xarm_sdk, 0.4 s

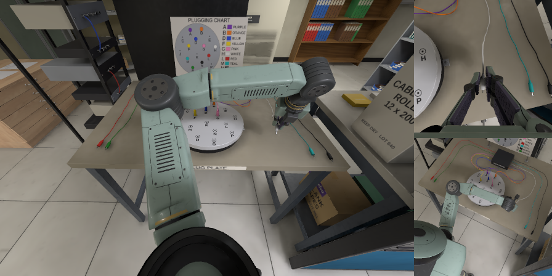R 657 -340 927, 42 -16 -90, -35 -94 0, 11. Base. Camera 237 -10 1302, 70 -9 -71, -12 -99 0
arm.set_servo_cartesian([656.5, -339.7, 927.0, 179.9, -26.4, -20.7])
arm.set_gripper_position(76)
base.move(0.0, 0.0, 0.0)

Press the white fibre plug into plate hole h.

arm.set_servo_cartesian([698.1, -295.7, 949.2, 180.4, -42.8, -27.1])
arm.set_gripper_position(0)
